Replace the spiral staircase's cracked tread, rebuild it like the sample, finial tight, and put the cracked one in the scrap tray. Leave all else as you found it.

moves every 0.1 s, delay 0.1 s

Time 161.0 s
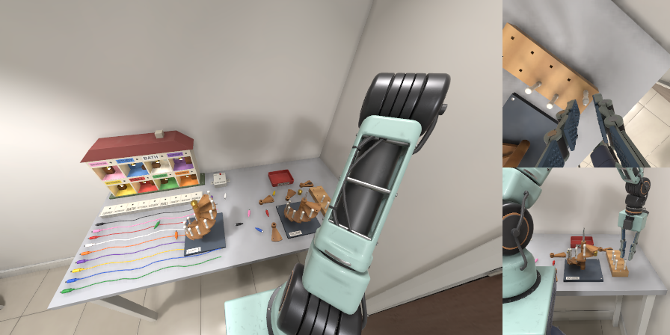C542 R601654363499600499591500459024e557525317

hold
R500506501
R500513501
R500516500
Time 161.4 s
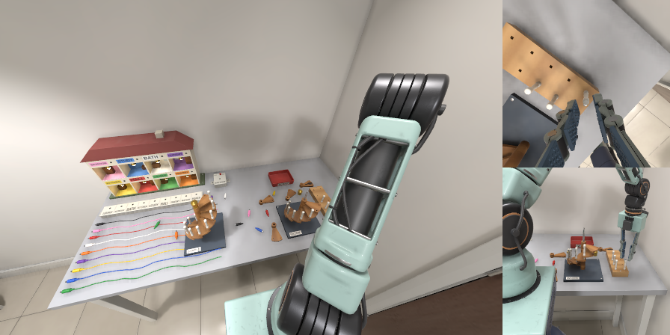C542 R601656364500600499591500459024e557525317

R500514499
R500508500501500500500
hold
hold
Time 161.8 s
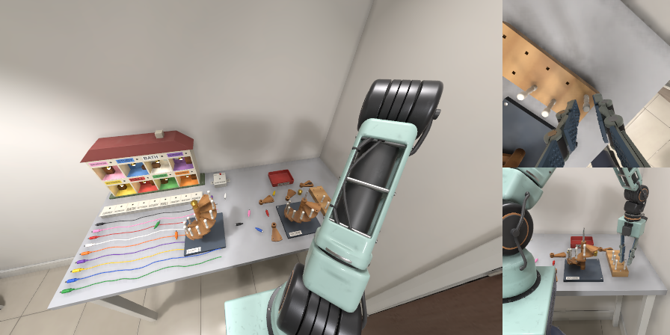C542 R601661364500600500591500459024e559528319

hold
R500500500500500500476
hold
hold
hold
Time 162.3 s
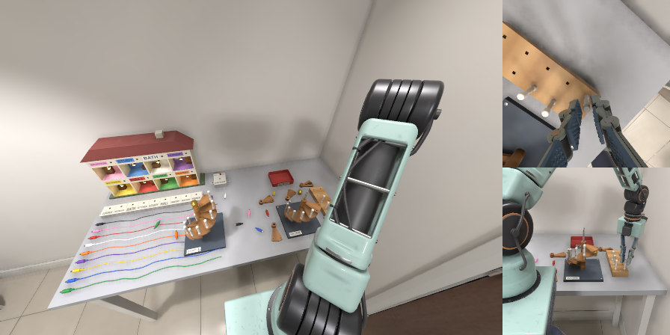C542 R601661364500600500591500459012e559527319

hold
hold
hold
hold
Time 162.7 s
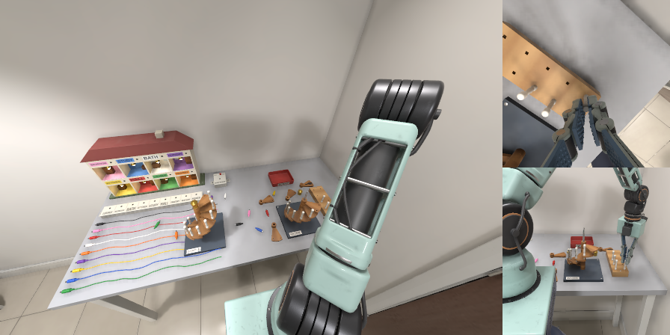C542 R601661364500600500591500459008e559527319

R500491500
R500481500
R498470499
R496464498
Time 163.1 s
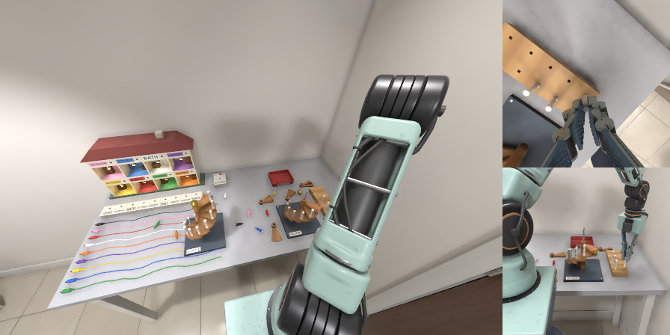C542 R601655364500600500591500459008e558525317

R489458495
R480455493
R471457489
R465463487
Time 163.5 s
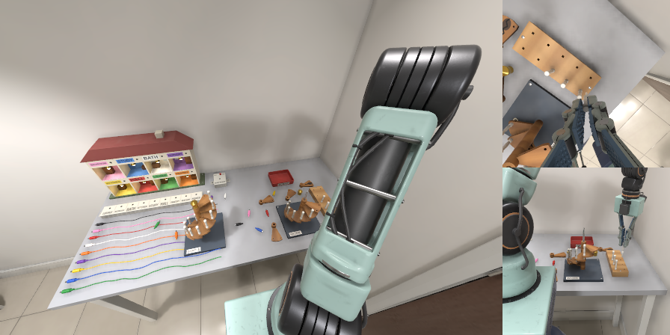C542 R595637361500600501591500459008e550516308

R460470484
R457477484
R457486484
R460493485
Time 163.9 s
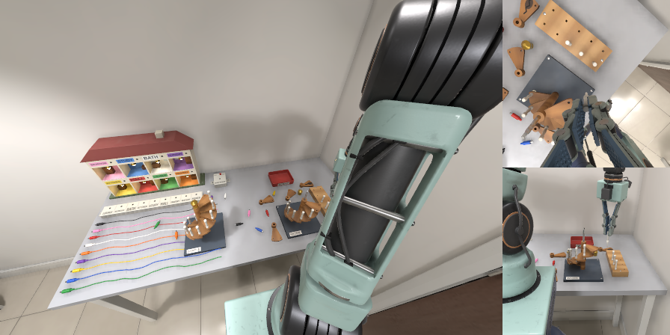C542 R577624354500600501591500459008e539506294

R469500488
R480504492
R491504497
R497502499
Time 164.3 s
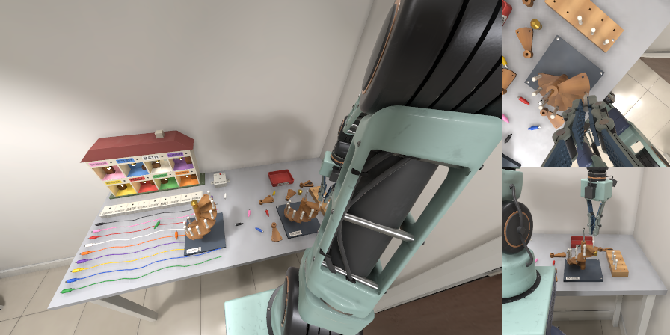C542 R565625349500600500591500459008e534503285

hold
hold
R500505500
R500510500
R500511500501500500500
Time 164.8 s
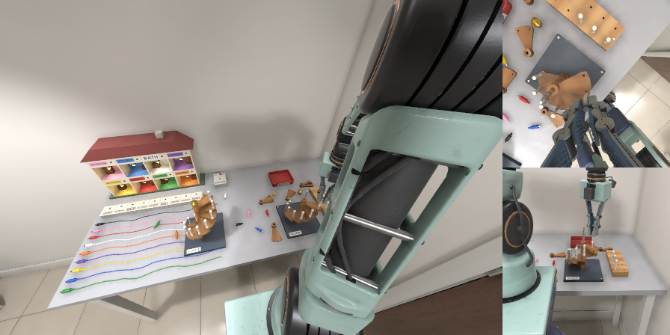C542 R565625349500600500591500459008e534503286

R500508500
R499504500
hold
R500500500
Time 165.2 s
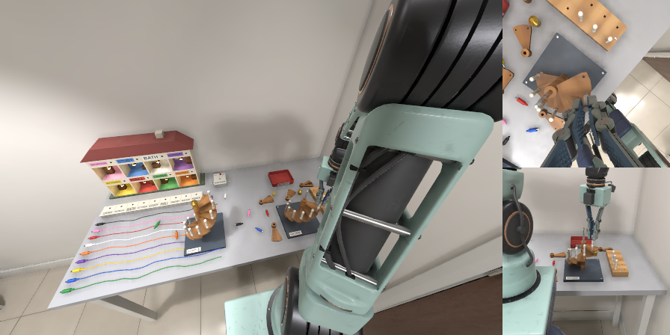C542 R565629349500600501591501459008e534504288

hold
R500501500
R500505500
R500509500
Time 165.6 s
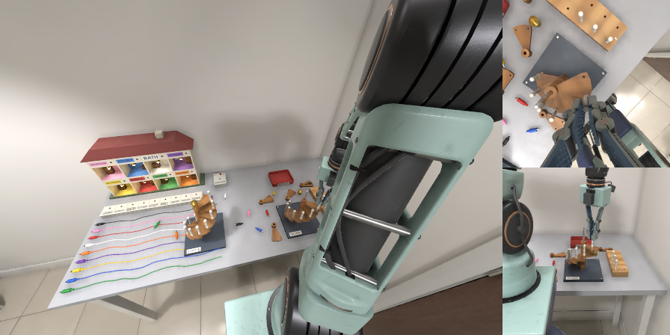C542 R565629349500600501591501459008e534504288

R500510500
R500508500
hold
R500501500
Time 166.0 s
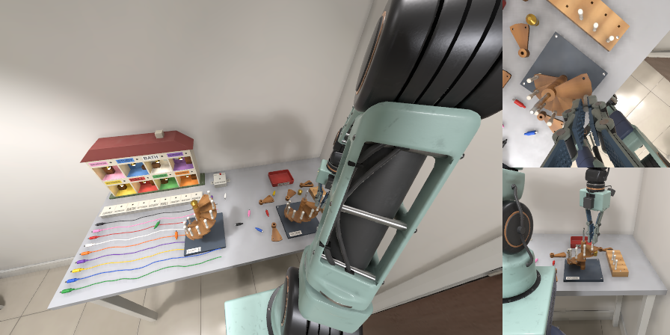C542 R565633349500600501591501459008e535505290

hold
hold
R500500500500500500516
hold
hold
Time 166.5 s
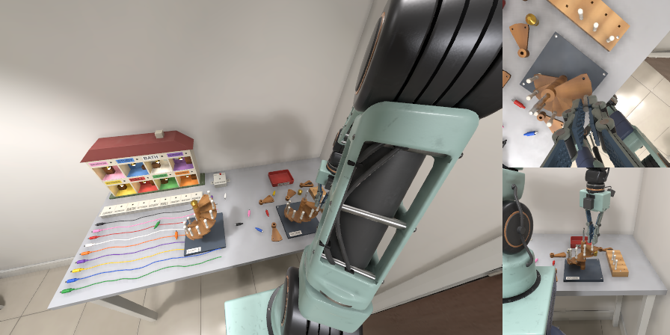C542 R565633349500600501591501459011e535505290

hold
hold
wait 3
R500490500500501500500
R499479500500502500512
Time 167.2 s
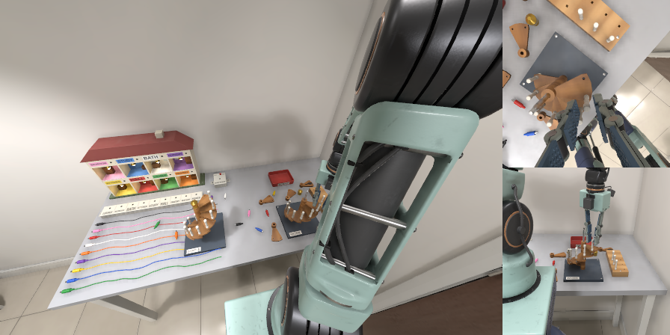C542 R565633349500600501591501459024e535505290

R496468500500506500500
R490463500499509500500
R479472501499510500500
R468487501500510500500
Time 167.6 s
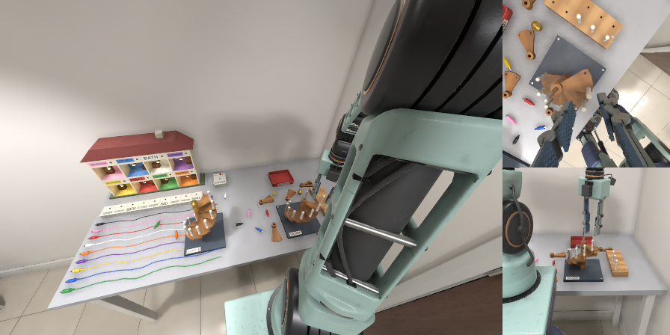C542 R563621349500600501587501451036e532502282

R460508501500511500500
R457524502500513500500
R459536501499514501500
R463541501499513501500
